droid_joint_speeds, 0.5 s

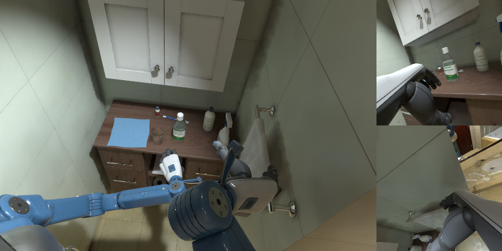R joints 116 44 -65 118 -107 101 -24, 665 -115 928, 63 63 -46, 54 -78 -33, 136, tips 21 -16 175, 30 148 177, 6 149 178, -18 150 173, -40 147 146. L joints 26 14 -35 98 -46 -105 96, 789 292 281, 47 37 -80, -14 -87 -48, 89, tips 21 -11 177, 30 -122 178, 6 -122 178, -18 -123 173, -39 -126 155. Torso joints 412. Camera 300 -259 1447, 46 47 -75, 77 -64 7

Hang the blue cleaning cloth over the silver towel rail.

[0.00, 0.00, 0.00, 0.00, 0.00, 0.00, 0.00, 0.00, 0.000, 0.000, 0.000, 0.000, 0.000, 0.000, 0.000, 0.000, 0.000, 0.000, 0.000, 0.000, 0.000, 0.000, 0.000, -0.09, -0.06, 0.48, 0.20, -0.11, -0.28, 0.01, 0.35, 0.000, 0.000, 0.000, 0.000, 0.000, 0.000, 0.000, 0.000, 0.000, 0.000, 0.000, 0.000, 0.000, 0.000, 0.000, 0.000]
